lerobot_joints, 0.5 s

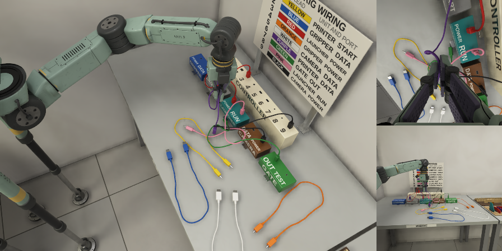R joints -28 100 79 70 -96 -104 59, 830 -83 166, 0 0 -100, 97 -23 0, 2. Torso joints 592. Base. Camera 523 -655 896, 19 54 -82, 94 -33 0
{"j1.pos": -27.9, "j2.pos": 100.4, "j3.pos": 79.1, "j4.pos": 70.2, "j5.pos": -96.1, "j6.pos": -103.5, "j7.pos": 59.4, "grip.pos": 2, "t1.pos": 592.3, "forward.pos": 0.0, "left.pos": 0.0, "turn_left.pos": 0.0}

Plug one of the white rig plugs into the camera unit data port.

{"j1.pos": -28.5, "j2.pos": 97.1, "j3.pos": 81.6, "j4.pos": 70.7, "j5.pos": -93.9, "j6.pos": -100.2, "j7.pos": 64.6, "grip.pos": 0, "t1.pos": 592.7, "forward.pos": 0.0, "left.pos": 0.0, "turn_left.pos": 0.0}
